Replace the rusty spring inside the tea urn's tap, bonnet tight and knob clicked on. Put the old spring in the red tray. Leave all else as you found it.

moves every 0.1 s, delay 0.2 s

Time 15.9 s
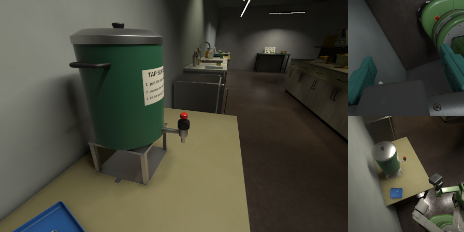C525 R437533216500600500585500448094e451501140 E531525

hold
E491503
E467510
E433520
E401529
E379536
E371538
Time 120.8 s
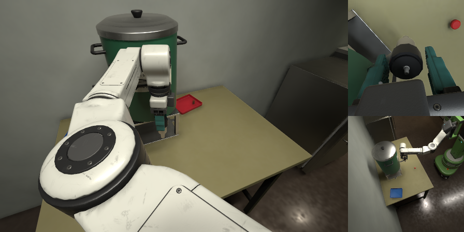C540 R489599358500600500499500400054e481542275 E480540

R500500500500460500500e500498501
R501500500500453500500
R501499500500449500500
R500499500499448500500
R500499500500448500500
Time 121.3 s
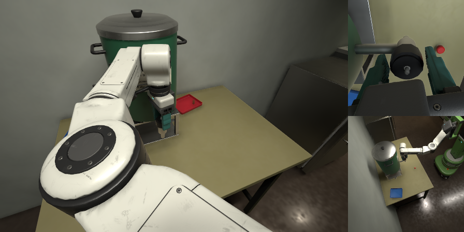C540 R489599358500600500568500427054e481542275 E480540

R500500499500448500500e500501501
R500500499500448500500
R500500500500448500500
R501500500500448500500e501503501
R500499500500448500500
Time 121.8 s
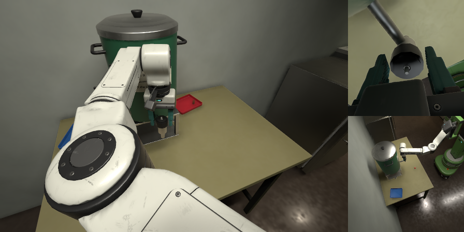C540 R489599358500600500599500516054e481544275 E480540

R500499500500448500500e500500500
R500500500500448500500
R500499500500448500500
R500499500500448500500e501503500
R500500500500448500500
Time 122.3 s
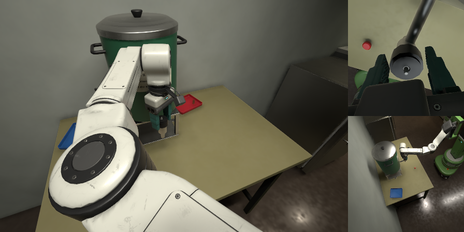C540 R489599358500600500542500591054e482545276 E480540

R501500500500448500500e501502501
R501500499500448500500
R500499500500448500500
R500499500500447500500e501503501
R500499500500449500500
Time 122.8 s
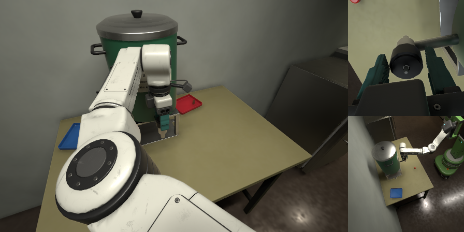C540 R489599358500600500448500585054e482548276 E480540

R500499499501459500500
R500500500500471500500
R500500500500485500500
R501499500500495500500
hold
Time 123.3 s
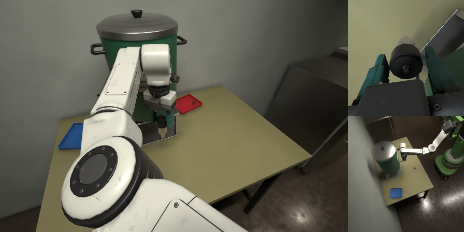C540 R489599358500600500407500536054e483549276 E480540

R500500500
hold
hold
hold
R501500500
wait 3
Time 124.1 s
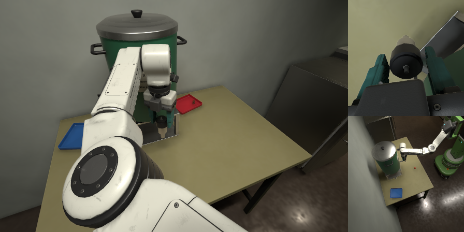C540 R489599358500600500406500535054e483549276 E480540

R500499500500501500478
Re499496499
R500499500500503500500
R500500499500505500500
R500500500500508500500
R500500500500512500500
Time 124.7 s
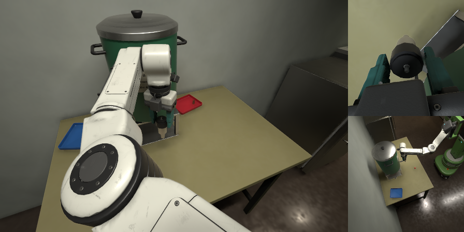C540 R489599358500600500408500538044e482548276 E480540

R500500500500520500500
R500500500500529500500
R500500500500540500500e499496500
R500500500500548500500
R500500500500551500500
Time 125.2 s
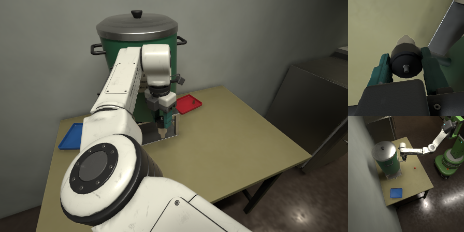C540 R489599358500600500429500570043e482548276 E480540

R500500500500552500500e499496499
R500500500501552500500
R500500500500552500500
R500500500500552500500e499495500
R500500500501552500500
